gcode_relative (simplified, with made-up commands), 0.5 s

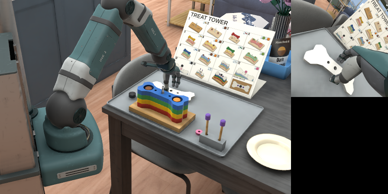R 551 340 32, 3 -4 -100, 80 60 0, 57, tips 15 11 125, 24 82 126, 7 83 125. Base. Camera -29 -864 834, 30 79 -54, 94 -35 2

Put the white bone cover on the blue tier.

G91 G1 X0.6 Y0.5 Z-9.2 A-0.6 B0.1 C0.6 S38.1
M100 (thumb) 0.1 3.1 0.0
M100 (index) 0.0 -7.0 0.1
M100 (middle) 0.0 -6.1 0.0
